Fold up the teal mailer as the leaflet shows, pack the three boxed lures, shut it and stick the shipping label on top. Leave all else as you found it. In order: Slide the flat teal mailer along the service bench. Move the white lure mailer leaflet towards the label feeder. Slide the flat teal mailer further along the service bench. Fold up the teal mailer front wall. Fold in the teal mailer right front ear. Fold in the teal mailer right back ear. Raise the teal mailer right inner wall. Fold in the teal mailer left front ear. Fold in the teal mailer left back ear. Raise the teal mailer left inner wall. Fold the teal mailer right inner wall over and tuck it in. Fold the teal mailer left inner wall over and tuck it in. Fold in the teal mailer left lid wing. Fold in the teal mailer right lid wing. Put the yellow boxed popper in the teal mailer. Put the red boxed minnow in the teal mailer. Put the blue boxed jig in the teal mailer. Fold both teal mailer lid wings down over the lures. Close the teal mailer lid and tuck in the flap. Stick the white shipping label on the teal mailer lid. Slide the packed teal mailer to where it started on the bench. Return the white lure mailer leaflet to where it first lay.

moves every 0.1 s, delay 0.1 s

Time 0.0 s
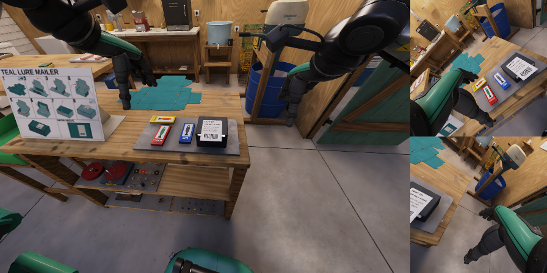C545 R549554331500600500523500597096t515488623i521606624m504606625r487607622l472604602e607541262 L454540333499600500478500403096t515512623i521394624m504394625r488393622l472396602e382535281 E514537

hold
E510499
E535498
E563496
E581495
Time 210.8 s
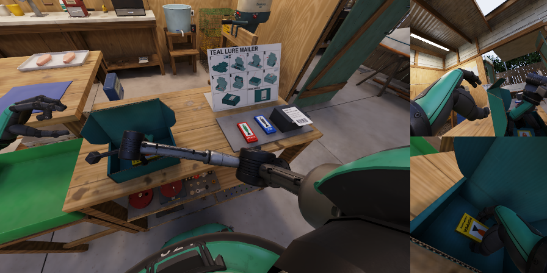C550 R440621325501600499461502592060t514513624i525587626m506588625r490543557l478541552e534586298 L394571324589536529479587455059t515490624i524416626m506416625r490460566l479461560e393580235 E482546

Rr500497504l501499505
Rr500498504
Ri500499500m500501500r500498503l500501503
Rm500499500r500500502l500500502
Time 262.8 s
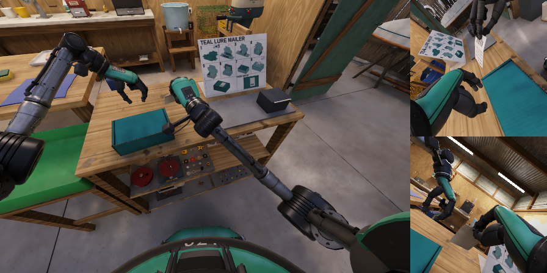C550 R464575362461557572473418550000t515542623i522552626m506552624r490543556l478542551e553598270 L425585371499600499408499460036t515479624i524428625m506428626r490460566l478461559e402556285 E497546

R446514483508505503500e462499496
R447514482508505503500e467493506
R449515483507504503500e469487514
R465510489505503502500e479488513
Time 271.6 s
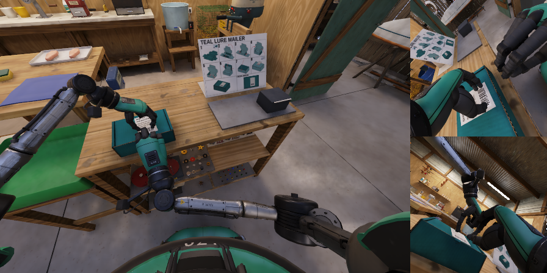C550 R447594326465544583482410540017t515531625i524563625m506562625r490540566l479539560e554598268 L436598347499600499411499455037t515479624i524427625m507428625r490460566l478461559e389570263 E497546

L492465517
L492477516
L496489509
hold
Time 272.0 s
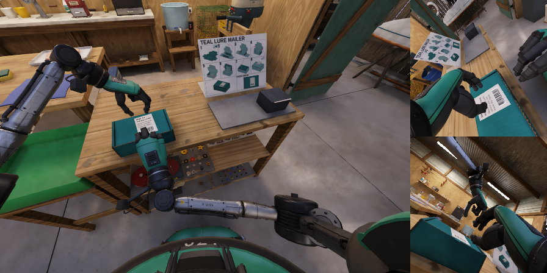C550 R447594326465544583482410540017t515531625i524563625m506562625r490540566l479539560e554598269 L433584353499600499411499455037t515479624i524427625m507428625r490460566l478461559e391564271 E497546

hold
hold
R515498506493502500500t500495500i500506501m500506501 L500501496500492498500t500505500i500495500m500495500
R531496512485503500500t500489500i500511501m500512501 L500502494499485497500
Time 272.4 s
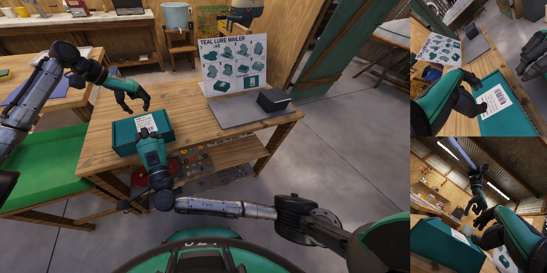C550 R447594326465544583482410540017t515531625i524563625m506562625r490540566l479539560e554598269 L433583354499600499411499455037t515479624i524427625m507428625r490460566l478461559e392564271 E497546

R539495515481503501500t500487500i500513500m500513500e528498498 L500503492499481496500i500497500
R539495514481503501500e526495500 L500503491499481496500
R538495515481504501500e523494501 L500503491499481496500
R537496515481504500500e522494502 L500503492499481496500
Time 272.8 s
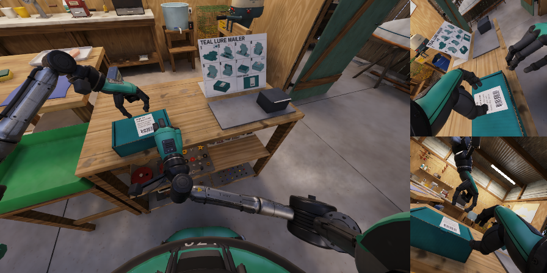C550 R461593331468562571485422561043t515518625i524576625m506576625r490540566l479539560e564598268 L433584351504600499425503434046t515484624i524423625m507423625r490460566l478461559e387566264 E497546

R538496515481503500500m500501500e521493505 L500503492499481496500
R538496515481503500500e521491506 L501503492499482495500
R538496515481504501500e519489507 L501502492499482495500
R538496515481504501500 L500502491498481496500
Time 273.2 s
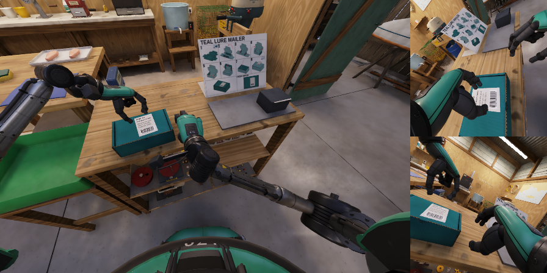C550 R480592338471581550489445583046t515516625i524577625m506577625r490540566l479539560e576593270 L433586347512599500448506415046t515484624i524423625m507423625r490460566l478461559e383567254 E497546

R538496516481503500500 L500503491498481496500
R538496516481503500500 L501503492499481496500
R538497516480503500500 L500503492499481496500
R538497515480503501500 L500503491498482496500
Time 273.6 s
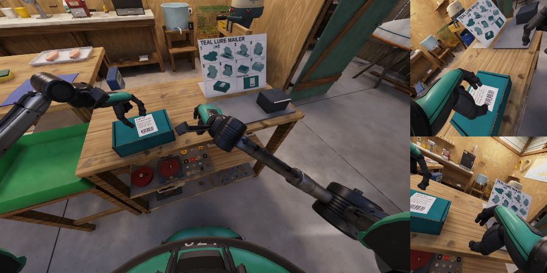C550 R494592343472591531493466594046t515516625i524577625m506578625r490540566l479539560e581590272 L434587345517599502471507405046t515484624i524423625m507423625r490460566l478461559e381567249 E497546

R538497515481504501500 L500503491498482496500
R535497514482503500500 L501503491499481496500
R523498509489502500500 L501503491499481496500
R508498503496501500500 L501502492499481496500
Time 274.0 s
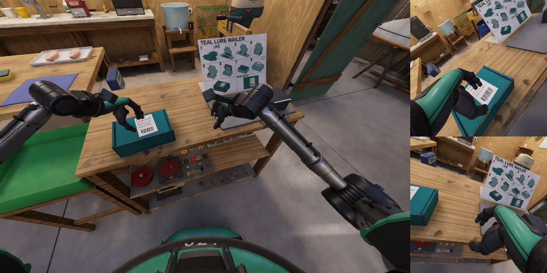C550 R509591348472596506498493600046t515516625i524577625m506578625r490540566l479539560e586585276 L434588341522597506498507400046t515484624i524423625m507423625r490460566l478461559e380567244 E497546

R500500500 L501503491498481496500
L501502492498483496500
L500502495499489498500
hold
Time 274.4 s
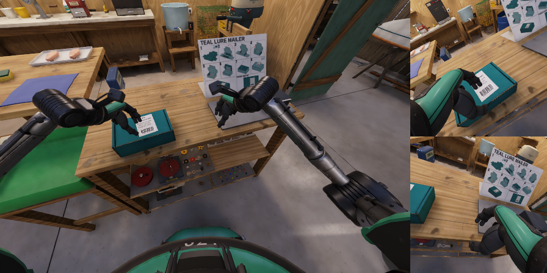C550 R511590349472596503499497600046t515516625i524577625m506578625r490540566l479539560e586584277 L435589337526596511527504404046t515484624i524423625m507423625r490460566l478461559e381570242 E497546

hold
hold
hold
hold
R500499498
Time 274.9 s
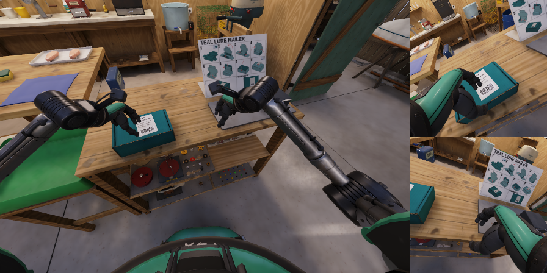C550 R511590349472596503499497600046t515516625i524577625m506578625r490540566l479539560e586584277 L435589337525596512529504404046t515484624i524423625m507423625r490460566l478461559e381570242 E497546

hold
hold
hold
B502501504
B509503514
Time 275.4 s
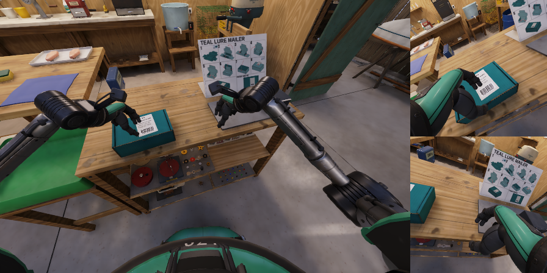C550 R511590348472596503499497600046t515516625i524577625m506578625r490540566l479539560e586584276 L435589337525596512529504404046t515484624i524423625m507423625r490460566l478461559e381570242 E497546

R500500500 B518507529
B527510543
B533513552
R498501503 B535514555
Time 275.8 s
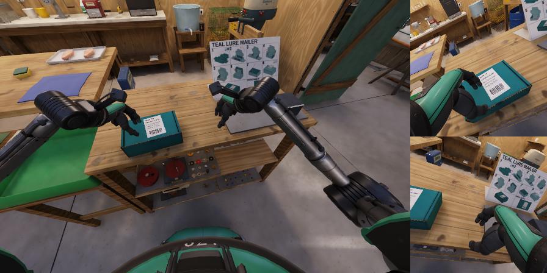C550 R511590348471596503499497600046t515516625i524577625m506578625r490540566l479539560e584584280 L434589337525596512529504404046t515484624i524423625m507423625r490460566l478461559e379570242 E497546

B533514554
B529511547
B522508536
B512505521
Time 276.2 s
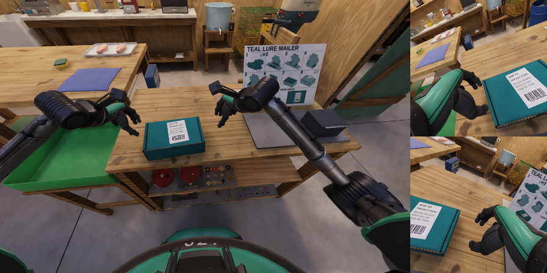C550 R512590348472596502499497600046t515516625i524577625m506578625r490540566l479539560e587584276 L435590337525596511529504404046t515484624i524423625m507423625r490460566l478461559e381570242 E497546

hold
hold
hold
hold
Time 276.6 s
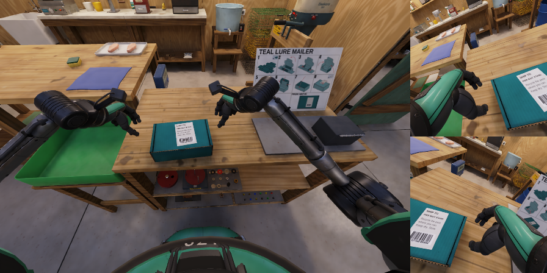C550 R511590348472596503499497600046t515516625i524577625m506578625r490540566l479539560e586584276 L435589337525596512529504404046t515484624i524423625m507423625r490460566l478461559e381570242 E497546

hold
hold
L500499499
hold
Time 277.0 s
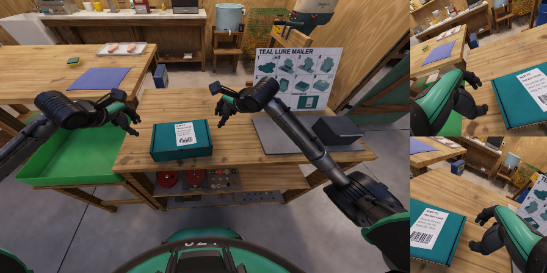C550 R511590348472596503499497600046t515516625i524577625m506578625r490540566l479539560e586584276 L435590337525596512529504404046t515484624i524423625m507423625r490460566l478461559e381570242 E497546

hold
hold
R498518501 L502518502
R496536501 L504536503500501500500
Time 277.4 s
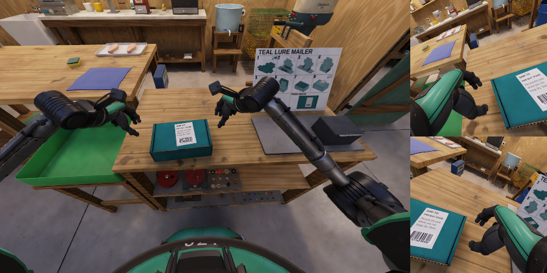C550 R511590348472596503499497600046t515516625i524577625m506578625r490540566l479539560e586584276 L435589337525596512529504404046t515484624i524423625m507423625r490460566l478461559e381570242 E497546

R495546500 L505545503
R494543500500501500500 L504542503
R492533499 L506533503
R492521499 L508522502500500500500
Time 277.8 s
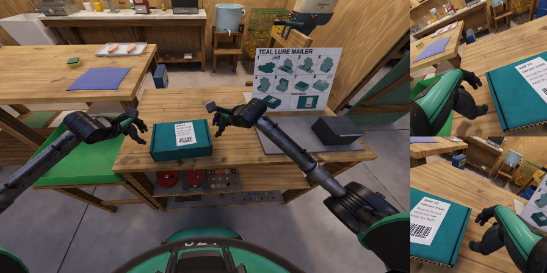C550 R509607349472596502499497600046t515516625i524577625m506578625r490540566l479539560e586588271 L436606339525596511528504404046t515484624i524423625m507423625r490459566l478461559e384575239 E497546

R493510499 L508510501
R494503499 L506503500
R495500499 L506499500
R496500499 L504499500
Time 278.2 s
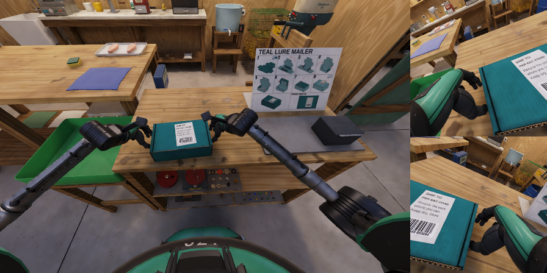C550 R506613348472596502500497600046t515516625i524577625m506578625r490540566l479539560e584590269 L439612339525596511528504404046t515484624i524423625m507423625r490459566l478461559e386579240 E497546

hold
R499499500 L501500500
hold
Lt501500500
R499500501 L501499501
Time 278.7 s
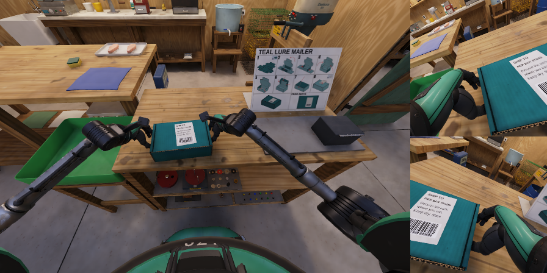C550 R506613348472596503500497600046t514516625i524577625m506578625r490540566l479539560e583590270 L440612339525596511528504404046t514484624i523423625m507423625r490459566l478461559e387579240 E497546

R499500506i500500501 L501499507t502500501
R500500513 L501500515500501500500i501500500
R501500525500501500500t501500499 L501500528
R500500535500502500500t502500499 L501500538500502500500
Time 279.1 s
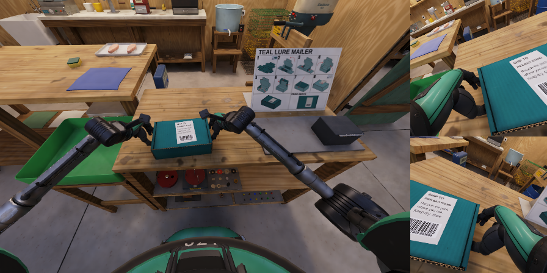C550 R506613352472596503500497600046t514516625i524577626m506578625r490540566l479539560e582590271 L440612344525596511527504404046t514484625i524423625m507423625r490459566l478461559e388580243 E497546

R500500540 L501500543t502500500
R501500540500501500500i500501499e486490522 L501500544500502500500
R501500539500502500500e486488522 L502500544
R501500539t502500501 L502500543501501500500
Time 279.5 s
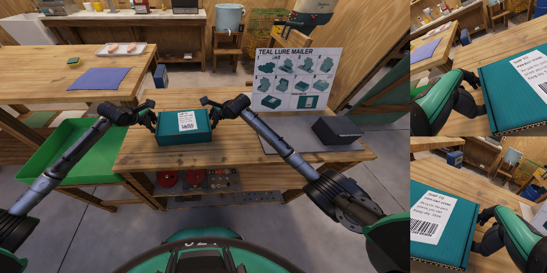C550 R506613368472596503502498600046t515516624i523577625m506578625r490540566l479539560e576587279 L440612361526596509524503403046t515484625i524423625m507423625r490459566l478461559e395582256 E497546

R500500540501502500500 L501500543501501500500i500499500
R500500540501502500500 L501501543501502500500t502500499
R501500540501502500500 L501501544
R501500540501502500500 L502501544501501500500
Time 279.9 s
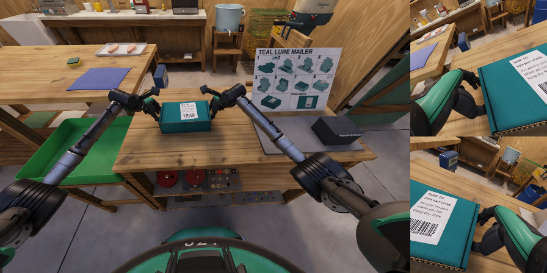C550 R506613385472596503504498600046t515516624i523577625m506578625r490540566l479539560e568582288 L440612379526596509522503403046t515484624i524423625m507423625r490459566l478461559e404580270 E497546

R501500540501502500500 L501500544501501500500t502500500
R501500538501502500500 L501500542501501500500
R500500530501502500500 L501500532
R500500520i501500501 L501500521
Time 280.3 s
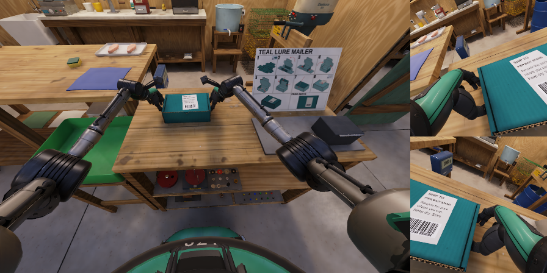C550 R507613401472596504506498600046t515516624i523577625m506578625r490540566l479539560e558573297 L440612397527596508520503402046t515484624i524423625m507423625r490459566l478461559e416573284 E497546

R500499510 L501500510i501500501
R501499503 L500500503t502499501
R505498500 L495498500
R510493501 L489494500500500500500
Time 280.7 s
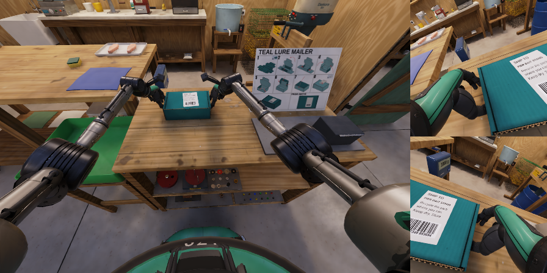C550 R507613404472596504507497600046t515516625i524578626m506578625r490540566l479539560e553568300 L440612401527596509520503402046t515484624i524423626m507423625r490459566l478461559e420569289 E497546

R515478501 L484478500t501500500i499500499
R516465501t499500500 L484465499t499501500
R511472500 L489472498
L496489499
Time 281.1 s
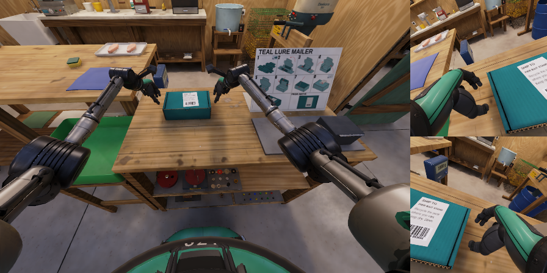C550 R513603405472596505507497600046t516516625i524577626m506578625r490540566l479539560e558567301 L434601401527596509521504402046t516484625i524423625m507423625r490459566l478461559e416566289 E497546

R500499500
Ri499500499
L500500500
hold
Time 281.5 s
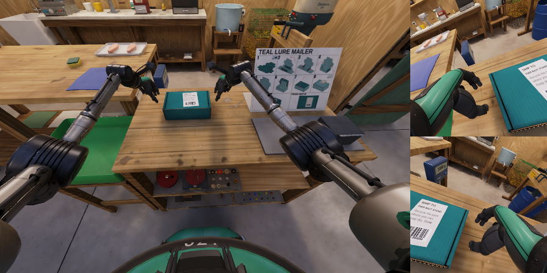C550 R513603405472596505507497600046t515516625i524577625m506578625r490540566l479539560e558566300 L434601401527596509521503402046t516484625i523423625m507423625r490459566l478461559e416566289 E497546

R507493496498501503500t500505500i500496500m500495500 L498495495499500496500t499495500i500504500m500505500
R518484490494501510500 L494489488495499490500
R528478485491501515500t499500500i500499500m500499500 L490484483492499485500t500499499i501500500m500501500e485497493
R531476483490501517500t500506499i500498500m500497499l500500499 L490482481492499483500t500493499i500503500m500503500r500500499
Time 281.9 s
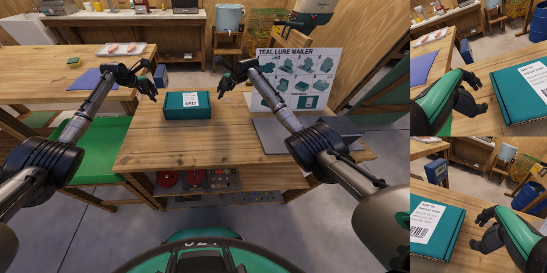C550 R517598402464593500509503600038t515520625i524574625m506573625r490540566l479539560e562567300 L433598397536593505521497402039t515480625i524426625m507427625r490459566l478461559e415566288 E497546

R531475483489502517500t500501500m500499500 L490481481492498482500t500499500i500502500m500501500r500501500
R530475483489501516500t500504499m500497500e524497495 L490482480491498482500t500496500m500502500r500500499
R530476482489501516500t500499500m500500501 L490483480491499482500t500502500m500499500r500500501
R531476483489501517500m500501500 L490484481491499482500
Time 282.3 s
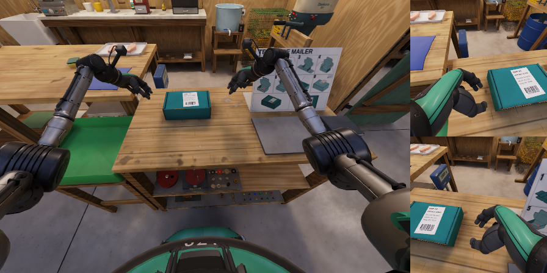C550 R529587395443581489508520598034t515523624i523572625m506571625r490540566l479539559e572567297 L429590389558581496521481404034t515477624i524428625m507428625r490460566l478461559e408566285 E497546

R530477483489501517500m500501500 L491483481492499482500
R530476483490501517500 L490483480492498482500
R530476482490501517500 L490484480491499483500
R529477482489501517500 L490484480491499483500
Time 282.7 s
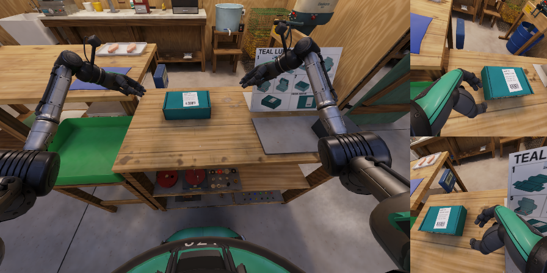C550 R541577388425563480504535593036t515522624i523572625m506572625r490540566l479539559e579567295 L426582380577563490516465408036t515479624i524428625m507427625r490460567l478461559e405566282 E497546

R529478482489501516500 L491484481491499482500
R529477482489501516500 L492484480492499482500
R523482486492501513500 L493487484494499486500
R512491493496500507500 L496493492
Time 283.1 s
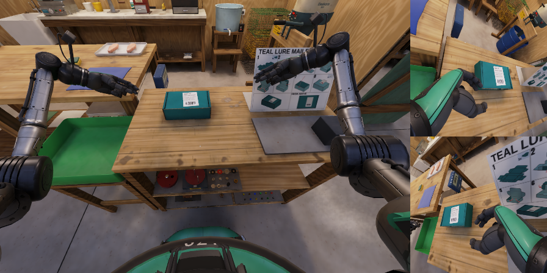C550 R552566380412540474496549587036t515522624i523572625m506572625r490540566l479539559e585566293 L423575372590540485508452413037t515479624i524428625m507427625r490460567l478461559e402568279 E497546

R503498498
L500500501499500500500
hold
hold
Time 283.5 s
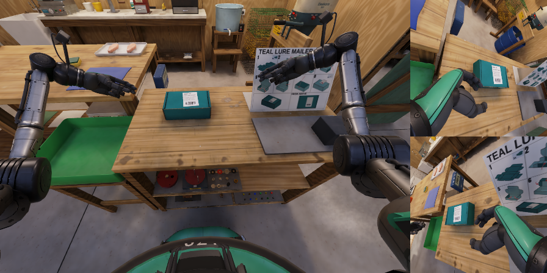C550 R554565379411537473494551586036t515522624i523572625m506572625r490540566l479539559e586565292 L423574371592537485507450414037t515479624i524428625m507427625r490460567l478461559e401568278 E497546

B501498500
B502493500
L501500500 B504485500
B507476499
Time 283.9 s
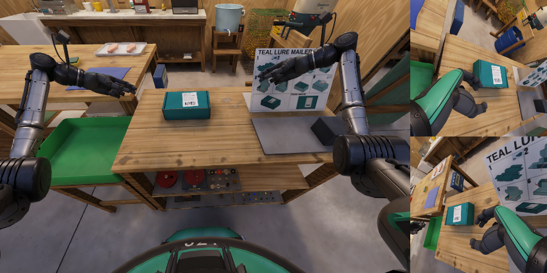C550 R554565379411537473495550586036t515522624i523572625m506572625r490540566l479539559e587565293 L423574371592537485506450414037t515479624i524428625m507427625r490460567l478461559e402568279 E497546

B509467499
B511460499
B513454499
B515448498
